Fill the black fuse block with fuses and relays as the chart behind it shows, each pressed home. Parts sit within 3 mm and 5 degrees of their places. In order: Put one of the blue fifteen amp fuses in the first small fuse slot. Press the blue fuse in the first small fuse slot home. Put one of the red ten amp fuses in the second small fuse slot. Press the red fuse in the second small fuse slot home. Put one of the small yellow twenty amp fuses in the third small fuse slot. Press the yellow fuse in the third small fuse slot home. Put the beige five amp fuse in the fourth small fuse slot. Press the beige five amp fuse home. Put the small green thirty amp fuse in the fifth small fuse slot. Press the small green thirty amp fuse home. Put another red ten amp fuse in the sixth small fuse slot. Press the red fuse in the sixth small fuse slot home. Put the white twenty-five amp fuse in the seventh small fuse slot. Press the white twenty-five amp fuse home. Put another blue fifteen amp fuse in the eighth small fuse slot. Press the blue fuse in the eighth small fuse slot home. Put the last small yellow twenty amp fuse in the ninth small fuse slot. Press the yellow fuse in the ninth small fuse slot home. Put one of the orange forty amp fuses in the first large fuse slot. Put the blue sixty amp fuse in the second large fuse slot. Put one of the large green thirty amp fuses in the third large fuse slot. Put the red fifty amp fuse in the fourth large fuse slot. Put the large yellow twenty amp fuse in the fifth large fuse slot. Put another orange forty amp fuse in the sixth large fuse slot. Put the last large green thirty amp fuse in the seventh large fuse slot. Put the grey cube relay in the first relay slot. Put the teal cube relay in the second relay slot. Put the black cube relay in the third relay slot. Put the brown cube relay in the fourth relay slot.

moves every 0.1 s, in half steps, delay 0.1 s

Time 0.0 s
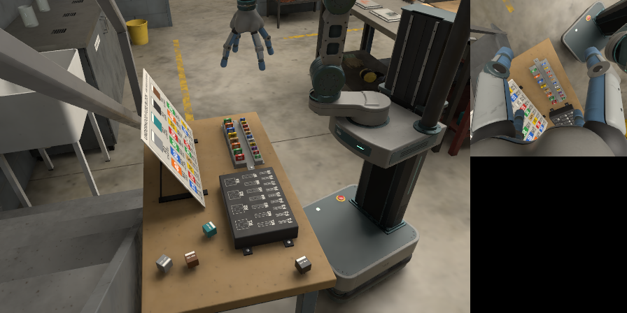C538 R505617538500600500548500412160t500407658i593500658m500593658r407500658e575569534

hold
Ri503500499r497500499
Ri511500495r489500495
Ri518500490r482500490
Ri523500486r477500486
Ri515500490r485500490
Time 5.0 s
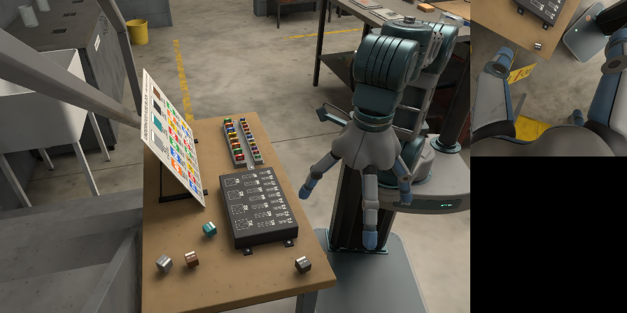C538 R551617368500600500600500491160t500407658i624500638m500593658r376500638e594569424

B553500500
B547500500
B539500500
B530500500
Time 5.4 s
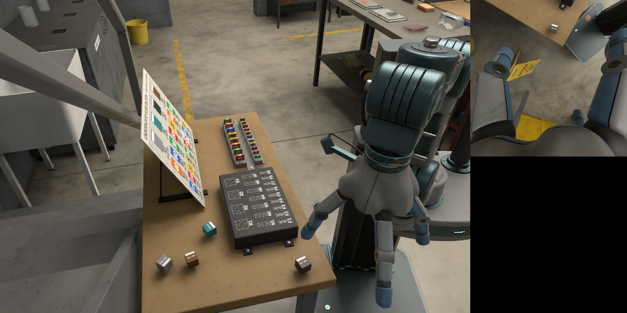C538 R549617342500600500600500491160t500407658i624500638m500593658r376500638e592569400

B520500500
B511500500
B503500497
B500500491
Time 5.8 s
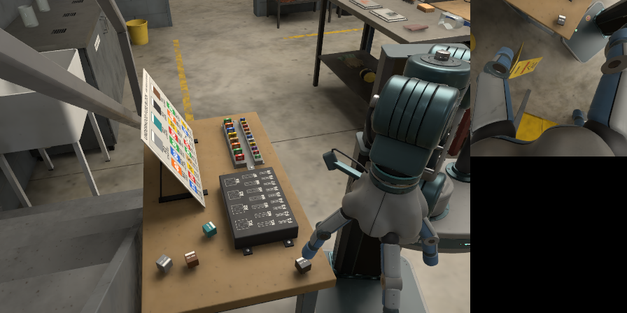C538 R548617334500600500600500491160t500407658i624500638m500593658r376500638e591569390

B499500481
B500500471
B500500462
R498500501 B500500454
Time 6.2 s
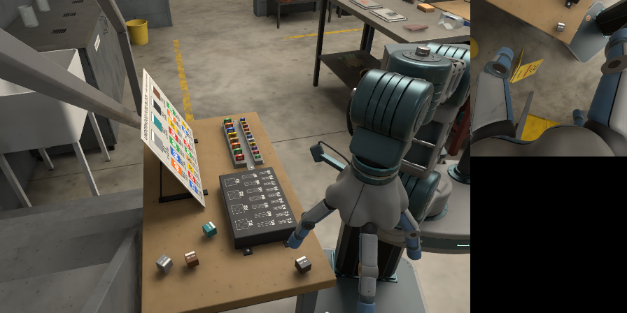C538 R542617340500600500599500484160t500407658i624500638m500593658r376500638e589569392

B500500446
B500500439
B500500434
B500500429
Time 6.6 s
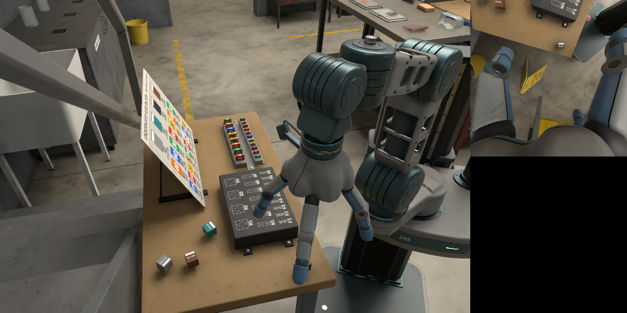C538 R528617352500600500595500470160t500407658i624500638m500593658r376500638e582569397

R498500501 B500500425
B500500422
B500500420
B500500420
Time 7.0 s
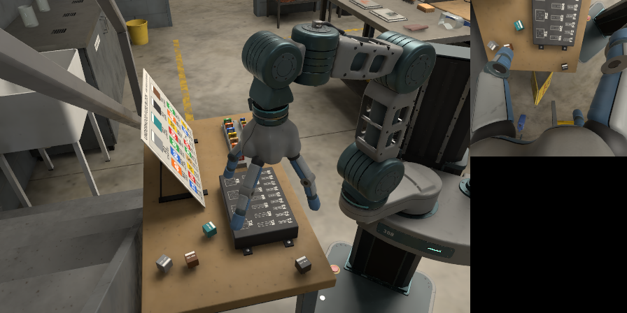C538 R512617375500600500586500449160t500407658i624500638m500593658r376500638e574569407

B500500421
B500500423
B500500426
B500500431
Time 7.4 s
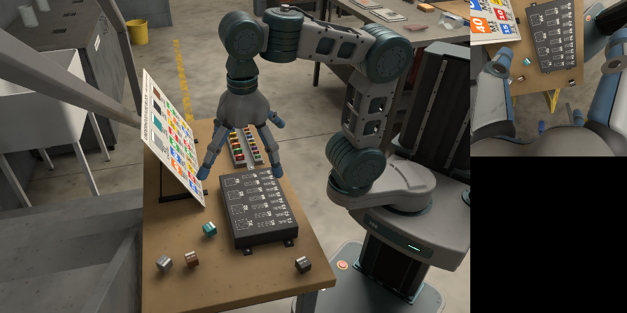C538 R500617403500600500571500430160t500407658i624500638m500593658r376500638e569569418

B500500437
B500500443
B500500450
R501500497 B500500459
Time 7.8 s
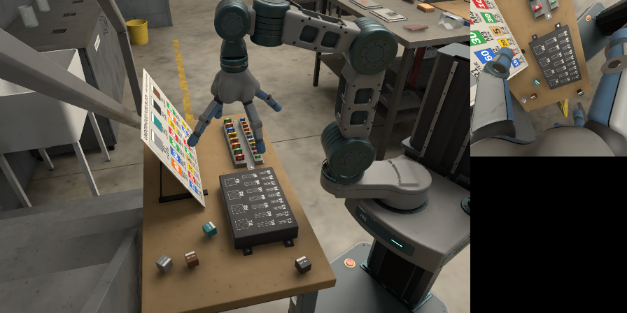C538 R496617427500600500556500417160t500407658i624500638m500593658r376500638e566569429

B500500468
B500500477
B500500487
R501498497
